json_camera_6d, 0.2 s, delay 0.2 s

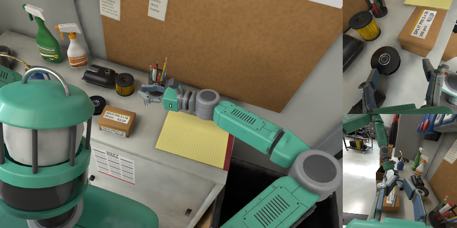R -93 -76 821, -94 -22 26, 33 -72 61, 16. L -342 -17 993, 58 26 78, 38 76 -53, 95. Base. Camera 1863, 11 -60 -79
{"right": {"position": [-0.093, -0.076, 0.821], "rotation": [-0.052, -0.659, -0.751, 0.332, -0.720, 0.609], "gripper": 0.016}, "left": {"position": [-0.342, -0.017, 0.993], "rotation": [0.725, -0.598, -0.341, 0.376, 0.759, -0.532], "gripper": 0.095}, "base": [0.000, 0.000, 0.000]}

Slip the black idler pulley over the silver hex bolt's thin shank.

{"right": {"position": [-0.093, -0.076, 0.821], "rotation": [-0.052, -0.659, -0.751, 0.332, -0.720, 0.609], "gripper": 0.007}, "left": {"position": [-0.339, -0.026, 1.001], "rotation": [0.707, -0.627, -0.328, 0.425, 0.747, -0.512], "gripper": 0.095}, "base": [0.000, 0.000, 0.000]}
